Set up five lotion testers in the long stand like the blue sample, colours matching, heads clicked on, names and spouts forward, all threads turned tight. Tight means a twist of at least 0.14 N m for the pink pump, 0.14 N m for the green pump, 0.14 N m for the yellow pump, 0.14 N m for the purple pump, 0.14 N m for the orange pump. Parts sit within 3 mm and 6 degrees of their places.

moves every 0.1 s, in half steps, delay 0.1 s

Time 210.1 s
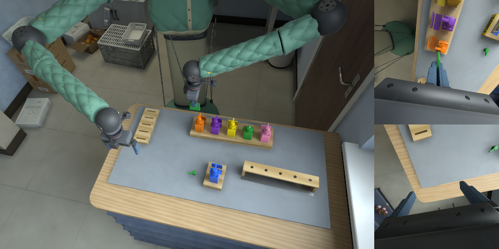C555 R419735385500600501597500477110e331657474 L497739444500600500477500403004e610635456

Re514504490 L629494491e603502579
L628492490e598500581
L624494493e589500582
L627498492e585506587
L623500491e577508586
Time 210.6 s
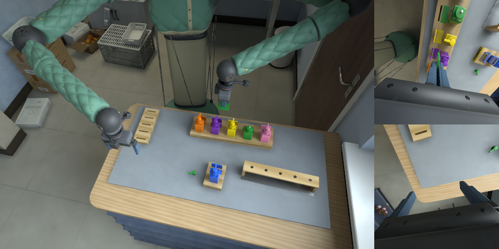C555 R419735385500600501597500477110e331657474 L531738442500600500477500403004e638634479

L619514491e561514576
L601540493e540522553
L583568495e526530533
L557592496e507536505
L535600498e491544484
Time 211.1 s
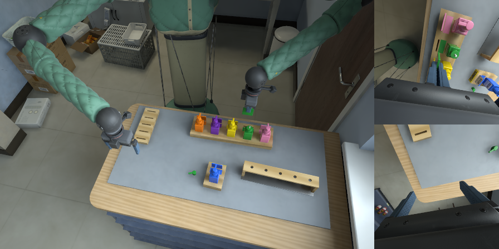C555 R419735385500600501597500477110e331657474 L557746440500600500477500403004e655638500

Re512508490 L517592500e489558483
Re512510490 L508576501e489558485
L501550503
L499528504
L499512504
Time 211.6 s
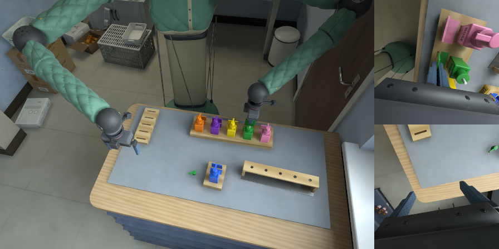C555 R419735385500600501597500477110e331657474 L562770439500600500477500403004e654650499

hold
L497496501
hold
hold
hold
L497496503
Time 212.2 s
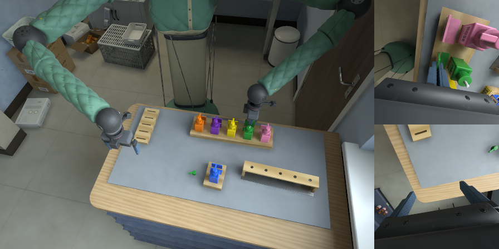C555 R419735385500600501597500477110e331657474 L562771439500600500477500403004e654651498

L495496502
hold
L497496501
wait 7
L497500503500502500500
L497502503
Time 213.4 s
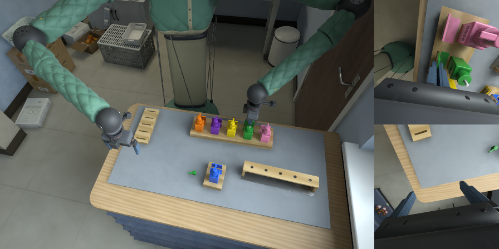C555 R419735385500600501597500477110e331657474 L562771439500600500477500403004e654651498

L499504504
L499506504
L499506504
L499506502
hold
